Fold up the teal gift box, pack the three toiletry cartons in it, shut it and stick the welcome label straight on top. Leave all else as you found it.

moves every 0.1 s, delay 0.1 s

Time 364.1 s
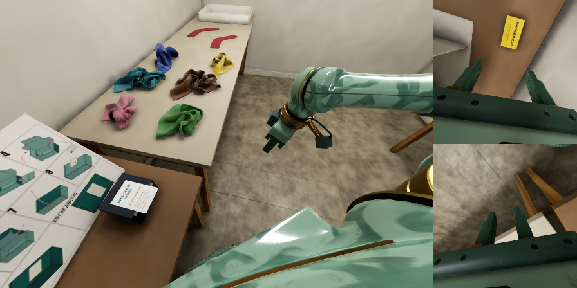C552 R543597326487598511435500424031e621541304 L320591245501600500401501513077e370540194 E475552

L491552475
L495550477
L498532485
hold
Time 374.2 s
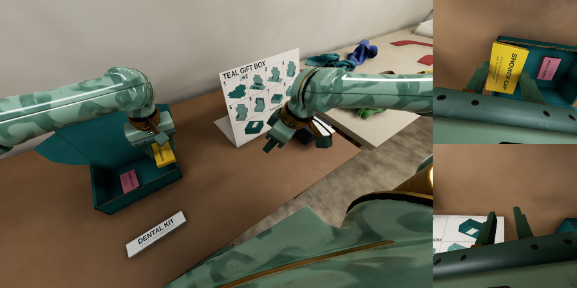C552 R543597326487598511435500424031e622541304 L461600322500600500409500459053e406540275 E475552

B500526530
B500513515
hold
hold
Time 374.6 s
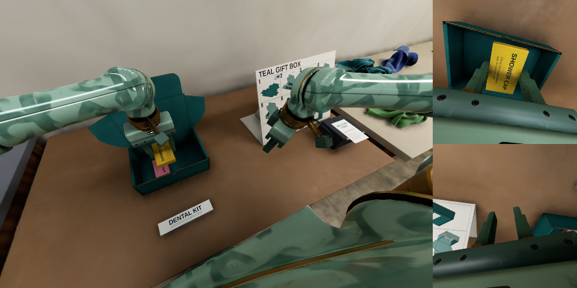C552 R543597326487599511435500424031e622541304 L461600322501600500409500459053e406540275 E475552

L501500500
hold
hold
hold
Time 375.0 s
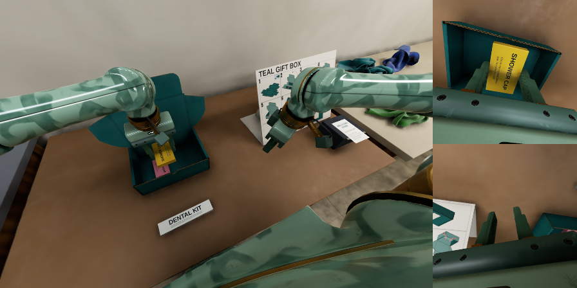C552 R543597326487598511435500424031e621541304 L461600322500600500409500459053e405540275 E475552

L509509515
L517520529
L520528532
L516530527
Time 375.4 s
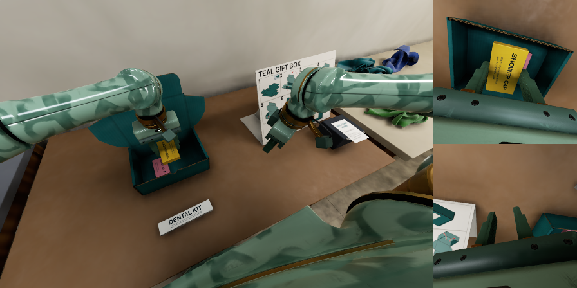C552 R543597326487598511435500424031e621541304 L464604328500600499409500459053e412543279 E475552

L509534515502501500500
L503538505
L500540501
L500538500
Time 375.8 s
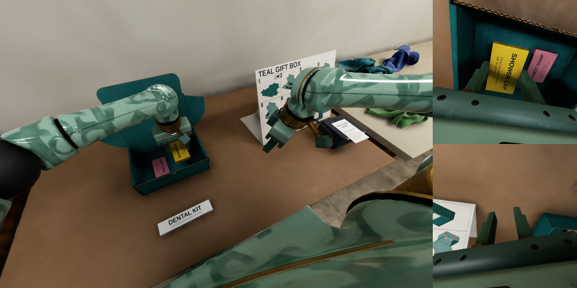C552 R543597326487598511435500424031e621541304 L468618335500600500408500460053e421553282 E475552

L500530500
L500521499501500500514
L500511499
hold
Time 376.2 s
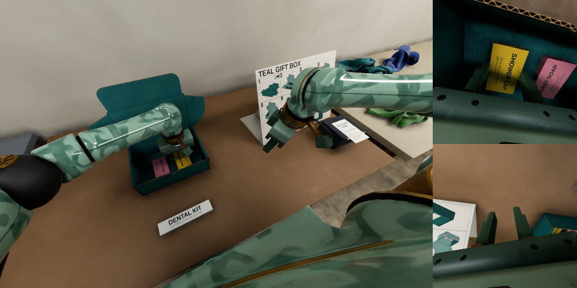C552 R543597326487598511435500424031e621541304 L468631335500600500408500460054e423561280 E475552

hold
L500499500
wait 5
L499499499
hold
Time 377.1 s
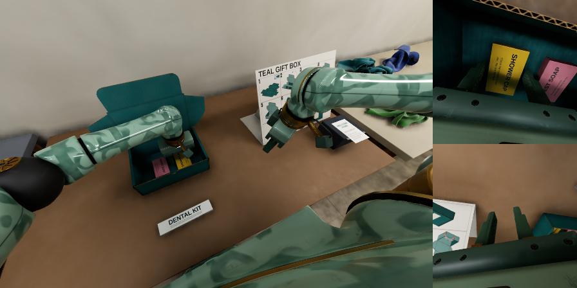C552 R543597326487598511435500424031e621541304 L468632335500600500408500460067e423561280 E475552

L499499499
hold
hold
L500476500
L500452500
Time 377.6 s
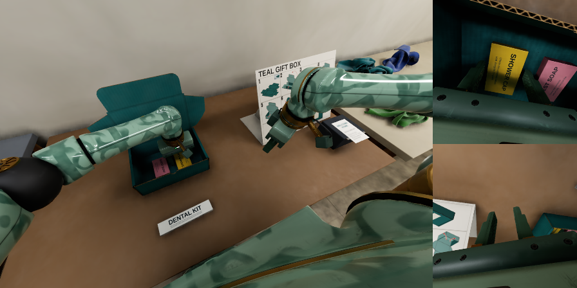C552 R543597326487598511435500424031e621541304 L468632335500600500408500460067e422561280 E475552

L500440500
L501444496499502500492
L501462482499514500500
L502482466500528500500
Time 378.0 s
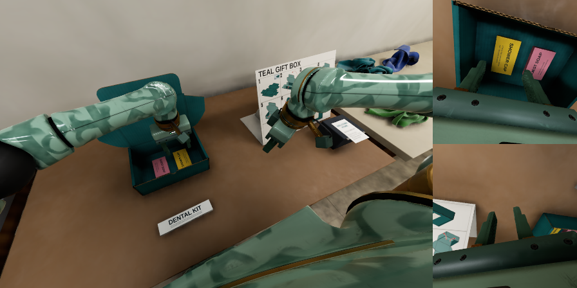C552 R543597326487598511435500424031e621541304 L468611335500600501408500461059e419549282 E475552

L502494456500535500500
L504498455500536500500
L507501456499536500500
L509504456499536500500
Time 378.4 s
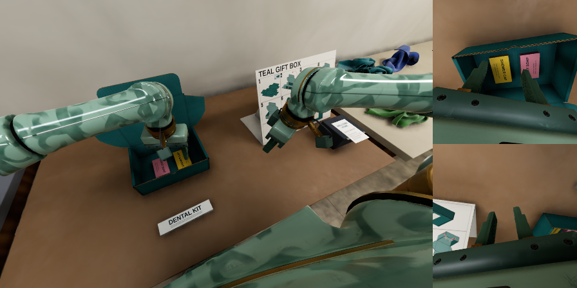C552 R543597326487598511435500424031e621541304 L469606319500600501400500504059e409547277 E475552

L511506456500537500500e492513493
L511507456500537500500e495516494
L512509457500536501500e499516496
L513510458499536501500e501516497
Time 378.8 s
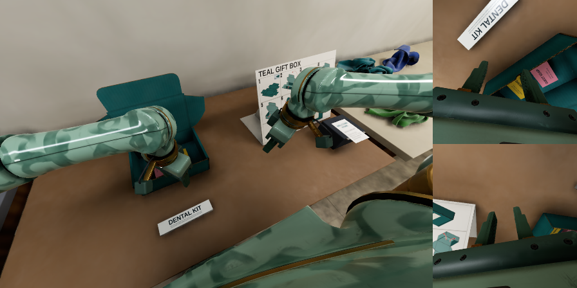C552 R543597326487598511435500424031e621541304 L473608301500600501415500553059e405552274 E475552

L513510459499536500500
L511510461499534500500
L507507475500522500500
L503502490
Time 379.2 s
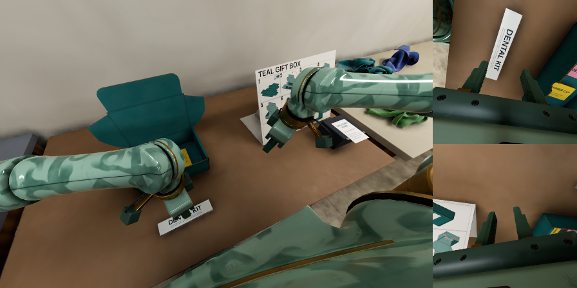C552 R543597326487598511435500424031e621541304 L478613285500600500452500588059e406559273 E475552

hold
hold
L497517500
L494534500
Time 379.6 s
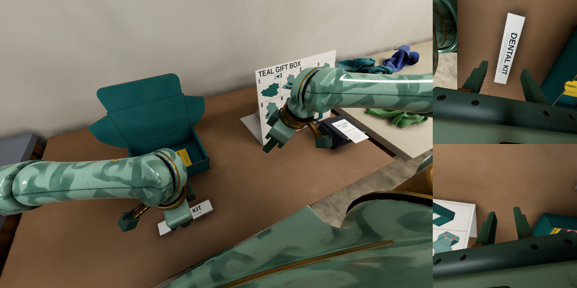C552 R543597326487598511435500424031e621541304 L478613282500600500459500591059e406559273 E475552

L494540499500499500500e497535483
L497535499e500531485
L499527499e501522489
L499517500500500500469e501513493
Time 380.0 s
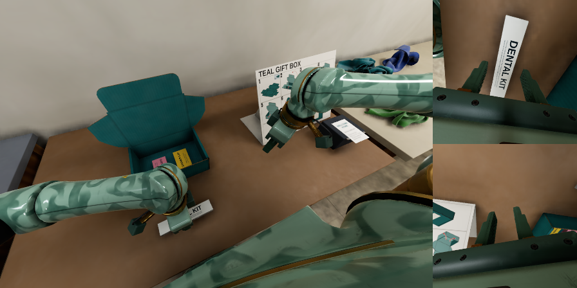C552 R543597326487598511435500424031e621541304 L477627282500600500459500591059e406572267 E475552

L500507500
hold
hold
L500499500
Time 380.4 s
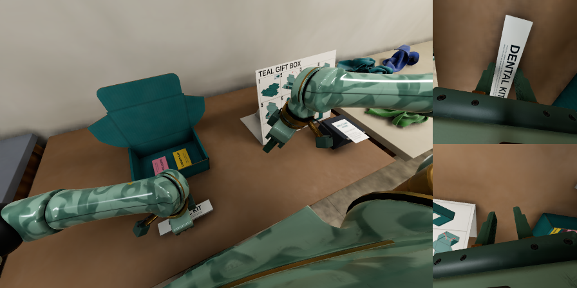C552 R543597326487598511435500424031e621541304 L477632282500600500459500591034e406575265 E475552

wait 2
L500490500
L499479502
L495471517
L490468532
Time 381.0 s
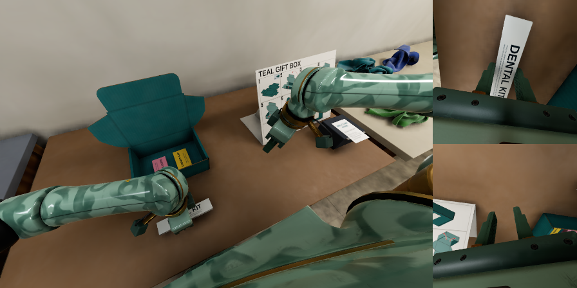C552 R543597326487598511435500424031e621541304 L476628283500600500459500591034e405572267 E475552

L486466539
L484464538e496476506
L482466538
L480472540501501500500
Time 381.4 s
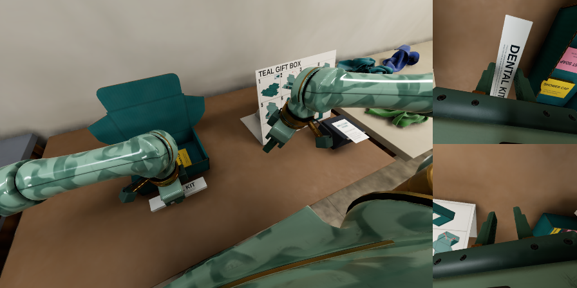C553 R543597326487598511435500424031e621541304 L471614297500600500459500591034e404561271 E475552

L480482545
L480491549
L482500550
L484504548501500500500
